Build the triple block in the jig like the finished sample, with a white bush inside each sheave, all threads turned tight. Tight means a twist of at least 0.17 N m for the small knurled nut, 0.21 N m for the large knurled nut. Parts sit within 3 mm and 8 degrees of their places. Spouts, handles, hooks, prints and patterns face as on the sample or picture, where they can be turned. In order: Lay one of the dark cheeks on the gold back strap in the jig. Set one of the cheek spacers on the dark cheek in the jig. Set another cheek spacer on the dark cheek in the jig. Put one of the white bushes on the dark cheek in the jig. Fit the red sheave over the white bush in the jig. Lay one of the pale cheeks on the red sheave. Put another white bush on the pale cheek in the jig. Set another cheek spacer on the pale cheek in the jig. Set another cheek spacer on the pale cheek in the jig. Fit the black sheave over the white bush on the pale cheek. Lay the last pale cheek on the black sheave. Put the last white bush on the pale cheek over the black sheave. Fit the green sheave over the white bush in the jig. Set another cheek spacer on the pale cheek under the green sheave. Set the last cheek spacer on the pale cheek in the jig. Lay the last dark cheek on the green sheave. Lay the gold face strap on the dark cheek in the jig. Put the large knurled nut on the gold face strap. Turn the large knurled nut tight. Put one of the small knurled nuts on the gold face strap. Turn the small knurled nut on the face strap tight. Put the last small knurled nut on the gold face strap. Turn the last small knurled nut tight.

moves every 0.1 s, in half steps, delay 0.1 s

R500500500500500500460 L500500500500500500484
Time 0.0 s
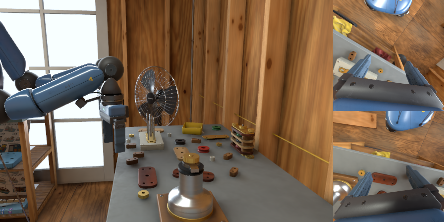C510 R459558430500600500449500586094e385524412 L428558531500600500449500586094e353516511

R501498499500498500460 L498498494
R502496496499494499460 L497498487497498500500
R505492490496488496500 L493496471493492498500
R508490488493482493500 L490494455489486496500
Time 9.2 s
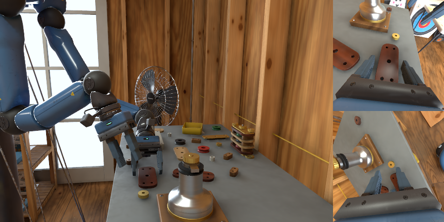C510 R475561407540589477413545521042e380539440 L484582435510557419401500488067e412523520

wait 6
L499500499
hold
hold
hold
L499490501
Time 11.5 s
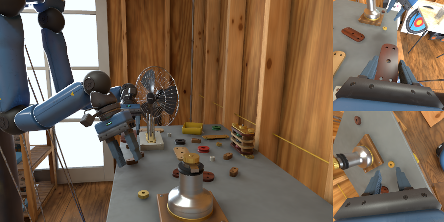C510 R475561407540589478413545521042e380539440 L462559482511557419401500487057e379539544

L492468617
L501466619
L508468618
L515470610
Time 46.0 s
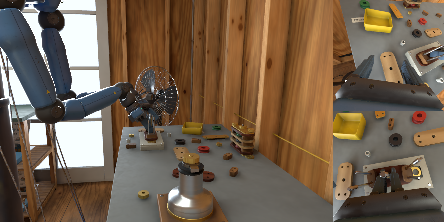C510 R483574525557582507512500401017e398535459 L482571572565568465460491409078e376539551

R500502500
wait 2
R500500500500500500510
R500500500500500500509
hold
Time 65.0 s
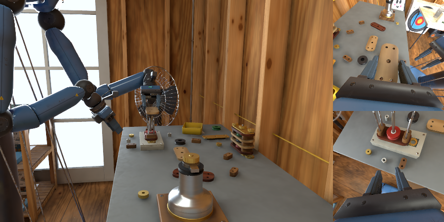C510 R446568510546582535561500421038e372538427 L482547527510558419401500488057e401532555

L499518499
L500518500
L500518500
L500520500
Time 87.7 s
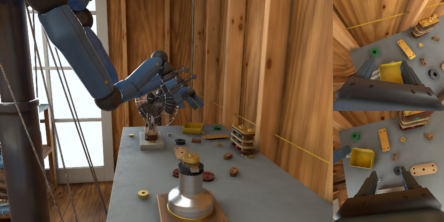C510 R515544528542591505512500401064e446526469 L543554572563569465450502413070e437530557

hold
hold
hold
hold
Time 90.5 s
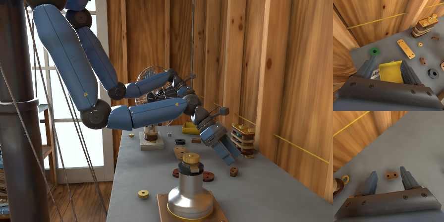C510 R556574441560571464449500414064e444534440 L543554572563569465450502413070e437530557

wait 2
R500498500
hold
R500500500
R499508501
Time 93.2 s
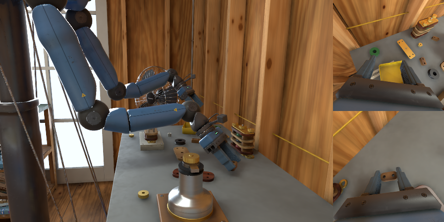C510 R555577440562570466443511419043e442535439 L543554572563569465450502413070e437530557

R465476523542530484500
R463482525548532484500
R464486526549534486500
R463488525550536490500
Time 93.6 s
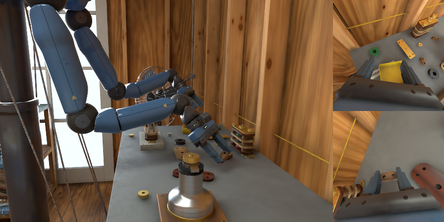C510 R547572445565572475430543443043e434537437 L543554572563569465450502413070e437530557

R463490525550536493500
R466492525550536493500
R466496525550538496500
R467496526550538499500
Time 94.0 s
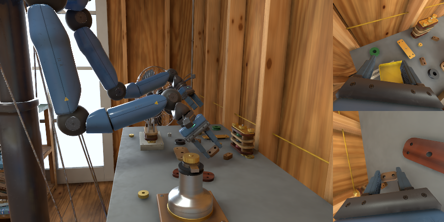C510 R538570451563577487422563491043e426539435 L543554572563569465450502413070e437530557

R467494526549538502500
R466494528549538504500
R466496528548538506500
R469496528548538506500
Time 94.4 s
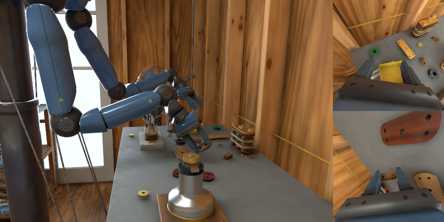C510 R532569457560580498424557532043e423539434 L543554572563569465450502413070e437530557

R469496528548540509500
R469494528547540511500
R470492529547540514500
R470492529546540516500
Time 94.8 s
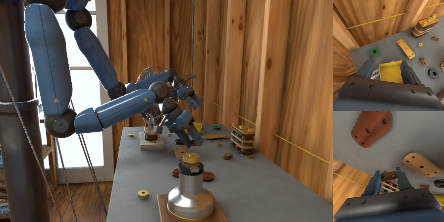C510 R525568463555583510437533570043e420539432 L543554572563569465450502413070e437530557

R470492529544540517500
R470492529543540518500
R470490529543540521500
R471490531542540524500
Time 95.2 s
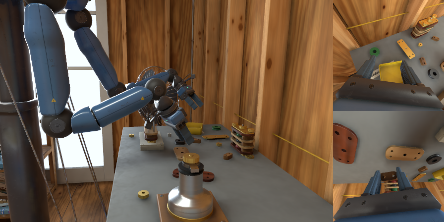C510 R518566470548585522461498592043e417539432 L543554572563569465450502413070e437530557

R471488531541540525500
R471488531539540526500
R471488531538540528500
R470486532536540532500
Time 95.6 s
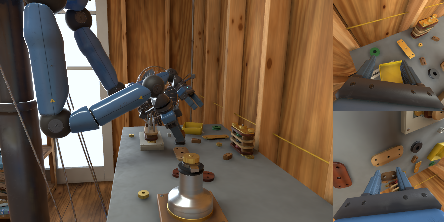C510 R512564477541585535495464593043e416539431 L543554572563569465450502413070e437530557

R470484532535540533500
R471484531535540533500
R471484531533538537500
R473482532532536539500
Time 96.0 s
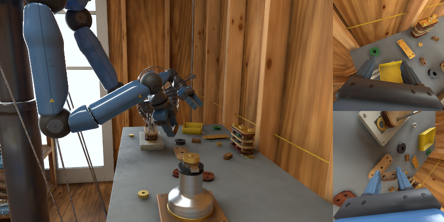C510 R504560485530583548539444573043e416539431 L543554572563569465450502413070e437530557

R473480532530536540500
R470482532527536543500
R468482533526536544500
R470482535526534547500
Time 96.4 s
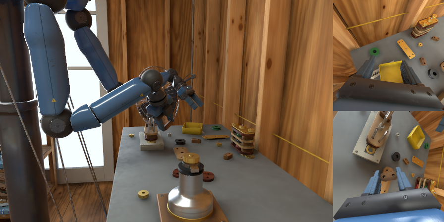C510 R498556492518579558573450546043e417539432 L543554572563569465450502413070e437530557

R467480535523532550500
R464480537518530551500
R464482537514526549500
R464482537511520546500
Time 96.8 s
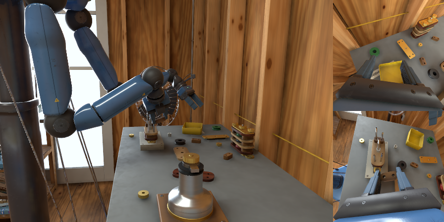C510 R491552499505575566594473523043e419539432 L543554572563569465450502413070e437530557

R467484535509514537500
R470486529505510530500
R476490521503506519500
R485494513
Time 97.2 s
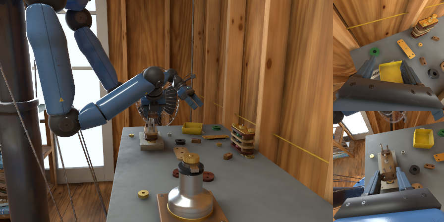C510 R483549507492571570599499512043e422539434 L543554572563569465450502413070e437530557

R493498507
R497498503500500500500
hold
hold
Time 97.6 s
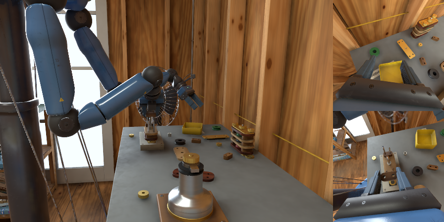C510 R482548508492571570599500512043e421539434 L543553572563569465450502413070e437530557

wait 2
R500500506
R499502514
R500506527
R499510535
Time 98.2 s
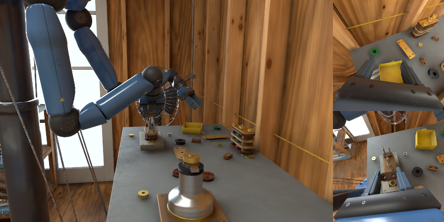C510 R482549509492571570599500512043e422539434 L543553572563569465450502413070e437530557

R500514524
R499516508
R499518501
R499520499
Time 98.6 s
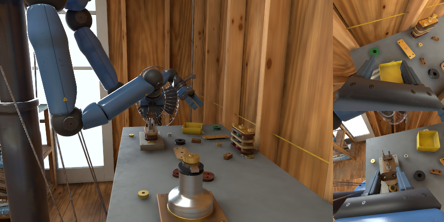C510 R482552515492571570599500512043e422539435 L543554573563569465450502413070e437530557

R499520499
R500522500
R500530500
R500540500
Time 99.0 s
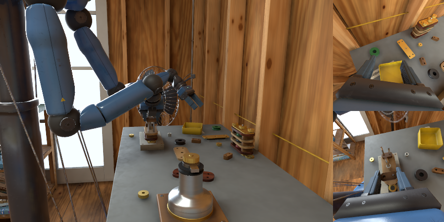C510 R482556514492571570599500512043e421539434 L543553572563569465450502413070e437530557

R500542500
R499540499
R499530499
R500518500
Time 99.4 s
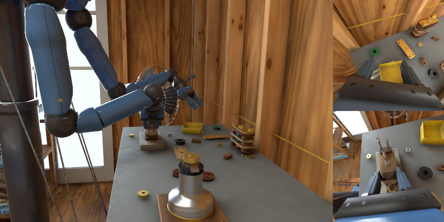C510 R482566514492571570599500512043e419539433 L543554572563569465450502413070e437530557

R500508500
hold
hold
R500500500500500500510
R500500500500500500509
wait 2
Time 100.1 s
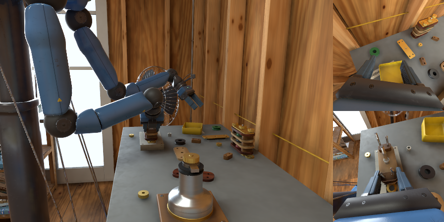C510 R482568514492571570599500512043e419539433 L543554572563569465450502413070e437530557

hold
hold
hold
hold
R500492500
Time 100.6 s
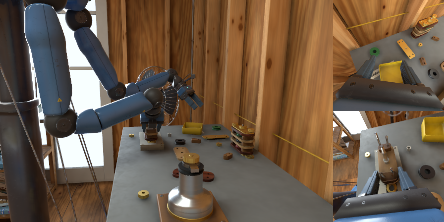C510 R482568514492571570599500512052e419539433 L543554572563569465450502413070e437530557

R500482500
R500468500
R499452499
R500434500
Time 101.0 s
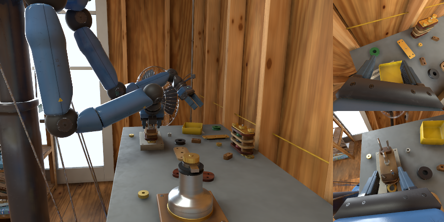C510 R482563514492571570599500512052e420539433 L543554572563569465450502413070e437530557

R507424502500500500518
R532432506497504500500
R563452511493508501500
R590486517491512502500
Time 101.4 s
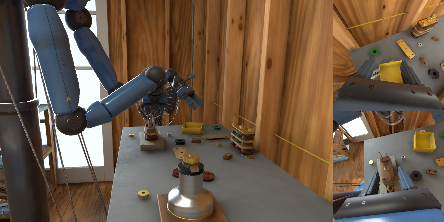C510 R487548515494572569600500509052e426539437 L543553572563569465450502413070e437530557

R604520518489516502500
R597550516487520501500
R580570515487520498500
R553580509487516498500
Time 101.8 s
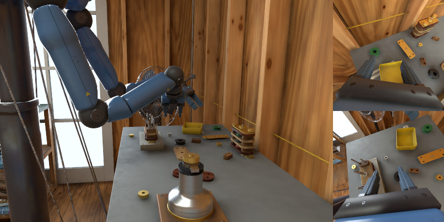C510 R508554519501578563600502496053e440535445 L543554573563569465450502413070e437530557

R531580505490512498500
R515570502493510498500
R506556500496508498500
R501538499
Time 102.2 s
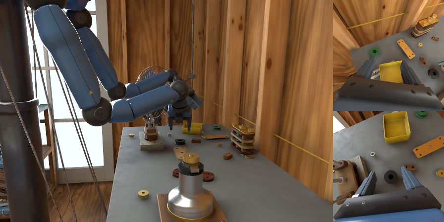C510 R515570520507582557599500488070e443534447 L543554572563569465450502413070e437530557

R500522500
R500510500
hold
hold
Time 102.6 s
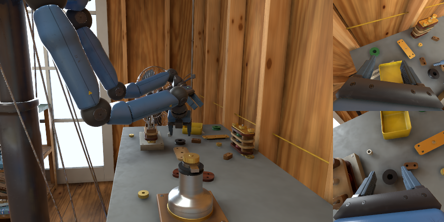C510 R515575520508582557599500487070e442534446 L543554572563569465450502413070e437530557

hold
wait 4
R500506500
R500516500
R500528500
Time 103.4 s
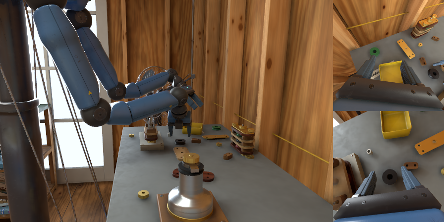C510 R515576520508582557599500487070e442534446 L543554572563569465450502413070e437530557

R499536499
R500532500
R500522500
hold
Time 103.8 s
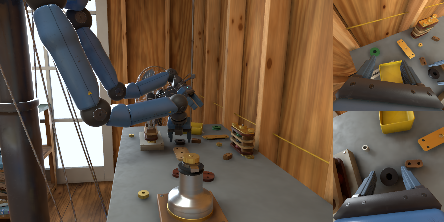C510 R515583520508582557599500487070e442534446 L543554572563569465450502413070e437530557

hold
R499500499500500500465
hold
hold
hold
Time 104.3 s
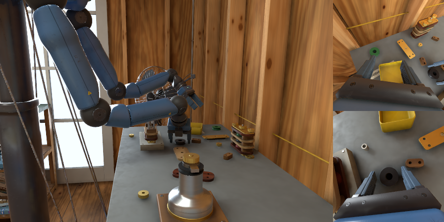C510 R515584520508582557599500487070e442534446 L543554572563569465450502413070e437530557

hold
R500498500
hold
hold
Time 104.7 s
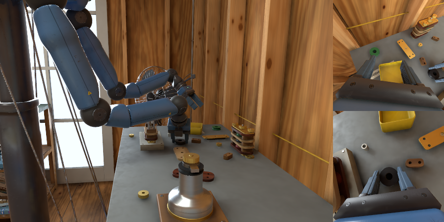C510 R515583520508582557599500487049e442534446 L543554572563569465450502413070e437530557

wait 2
R500492500
R500482500
R500468500
R497454500500496500500
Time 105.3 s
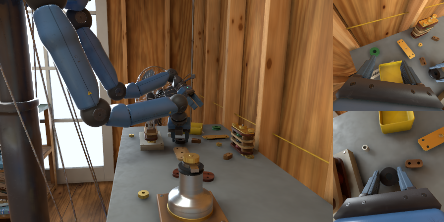C510 R515582520508582557599500487049e442534446 L543554572563569465450502413070e437530557

R491438502500492500500
R483424505499490501500
R467414508499486501500
R448412511500482500500
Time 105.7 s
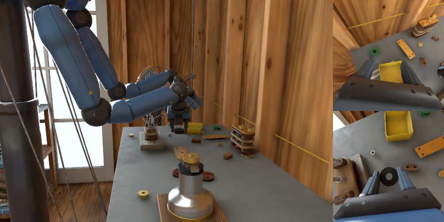C510 R513568521505582557600500491049e443534447 L543554572563569465450502413070e437530557

R428422515501482501500
R414436517501482501500
R412452519500484500500
R420468518500486500500
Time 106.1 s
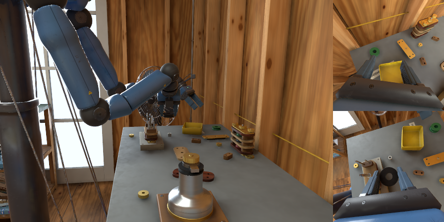C510 R499551524498582557600500504049e440535448 L543554572563569465450502413070e437530557

R435484515500490503500
R450496510500494503500
R468506507
R484510503
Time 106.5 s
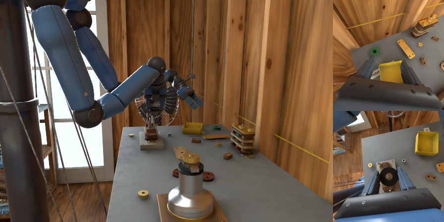C510 R484547527493582557599500512049e435536447 L543554572563569465450502413070e437530557

hold
R499502501
hold
R500500500
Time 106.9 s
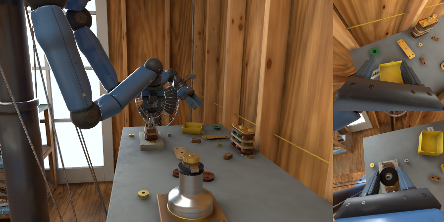C510 R482548527493582557599500512049e433536447 L543553572563569465450502413070e437530557

hold
R499500499
R497500500496500498500
R493502501490498498500
R491506502487500498500
R494518502489500499500
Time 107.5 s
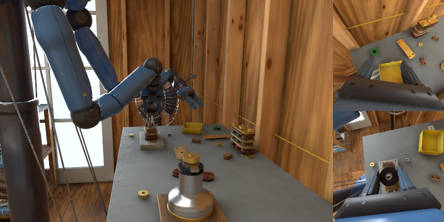C510 R481549527493584554599500513049e434536448 L543553572563569465450502413070e437530557

R499532501492500499500
R499542499
R499548499
R499544499
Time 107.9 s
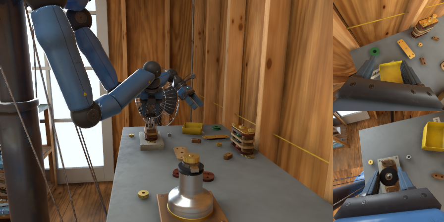C510 R481555528494587548599500512049e433536448 L543554573563569465450502413070e437530557

R500534500
R500522500
R500514500
R500506500
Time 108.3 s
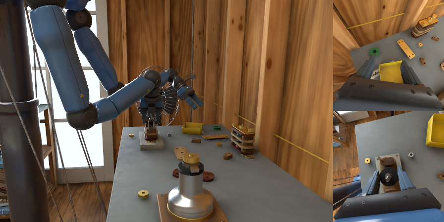C510 R481563528494587548599500512049e430537446 L543554572563569465450502413070e437530557

hold
hold
R499500499
R499504499
R499506499
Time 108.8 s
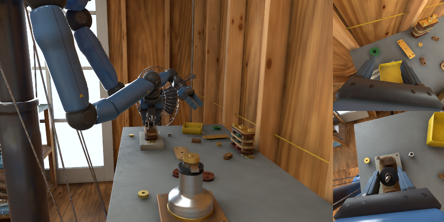C510 R481564527494587548599500512049e430537445 L543554572563569465450502413070e437530557

R500504497
R502504496501498499500
R500504497506500500500
R499506499508500501500
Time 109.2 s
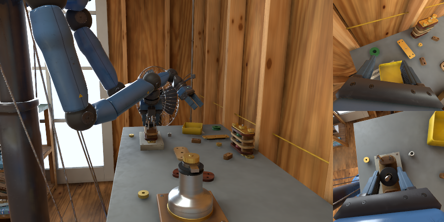C510 R481566527494587549599500513049e429537444 L543554572563569465450502413070e437530557

R500508500510500502500
R500510500510500502500
R499508501508500501500
R500508500506500500500
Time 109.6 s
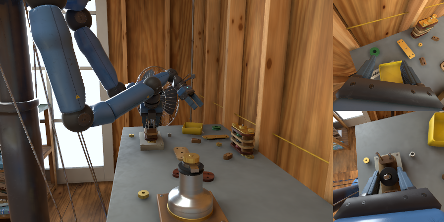C510 R481567527493584554599500513049e428538442 L543554572563569465450502413070e437530557

R499506499503500500500
hold
hold
R500500500500500500510
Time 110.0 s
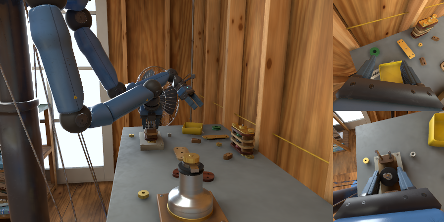C510 R480569527493582557599500513049e427538441 L543554572563569465450502413070e437530557

R500500500500500500509
hold
hold
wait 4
R500490500
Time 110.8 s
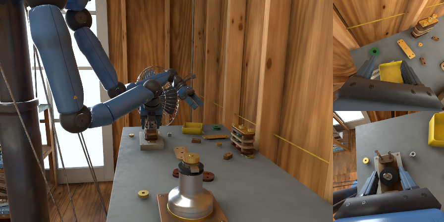C510 R481569527493582557599500513058e427538441 L543554572563569465450502413070e437530557

R500478500
R500460500
R500442500500500500520
R501420499
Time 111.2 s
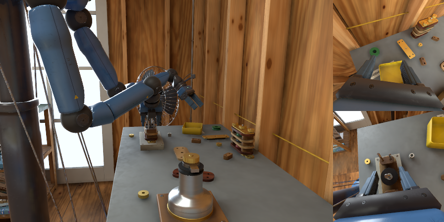C510 R481564527493582557599500513058e428538442 L543554572563569465450502413070e437530557

R509412489
R537448457
R566492423
R578520407
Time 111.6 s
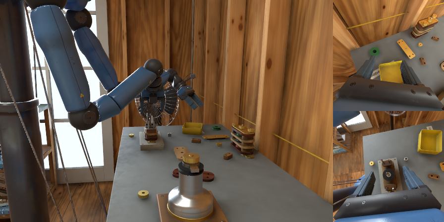C510 R486548520493582557599500513078e434537444 L543554573563569465450502413070e437530557

R578534407
R575544410
R572550415
R566558423
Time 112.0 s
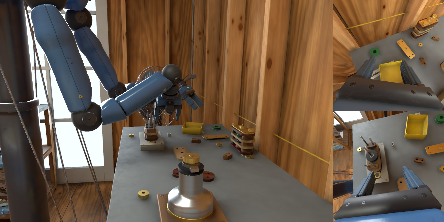C510 R501555502492582557599500513078e437536440 L543554572563569465450502413070e437530557

R553562437
R537562457
R523556474
R509542486
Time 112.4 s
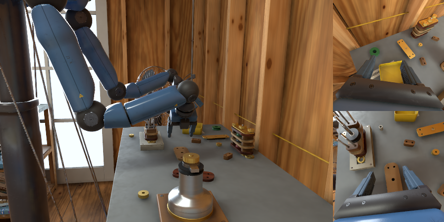C510 R514570488492582557599500513078e442535437 L543554572563569465450502413070e437530557

R502526496
R500512500
hold
hold
